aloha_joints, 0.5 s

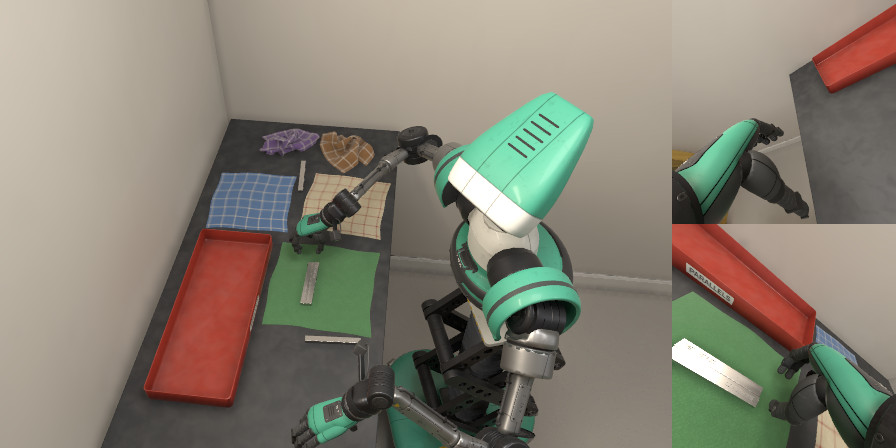R joints 27 68 -35 126 32 -76 66, 462 -280 904, 3 0 -100, 96 -27 3, 40, tips 15 19 125, 24 74 126, 6 74 126, -10 40 66, -21 39 60. L joints 30 46 0 116 45 -96 19, 497 329 1034, 0 0 -100, -100 0 0, 96, tips 15 12 123, 21 -106 124, 4 -106 125, -13 -107 122, -28 -104 102. Torso joints 276. Base. Camera 551 836 2229, -10 -67 -74, -99 15 0
[0.525, 0.808, -0.005, 2.032, 0.790, -1.679, 0.334, 1.00, 0.015, 0.012, 0.123, 0.021, -0.106, 0.124, 0.004, -0.106, 0.125, -0.013, -0.107, 0.122, -0.028, -0.104, 0.102, 0.471, 1.178, -0.606, 2.204, 0.562, -1.319, 1.145, 0.41, 0.015, 0.019, 0.125, 0.024, 0.074, 0.126, 0.006, 0.074, 0.126, -0.010, 0.040, 0.066, -0.021, 0.039, 0.060, 0.276, 0.000, 0.000, 0.000]

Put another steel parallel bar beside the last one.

[0.528, 0.808, -0.006, 2.032, 0.790, -1.682, 0.334, 1.00, 0.015, 0.012, 0.123, 0.021, -0.106, 0.124, 0.004, -0.106, 0.125, -0.013, -0.107, 0.122, -0.028, -0.104, 0.102, 0.337, 1.659, -0.585, 2.076, 0.876, -0.802, 1.068, 0.38, 0.015, 0.021, 0.125, 0.024, 0.073, 0.126, 0.006, 0.072, 0.126, -0.010, 0.040, 0.066, -0.021, 0.039, 0.060, 0.276, 0.000, 0.000, 0.000]
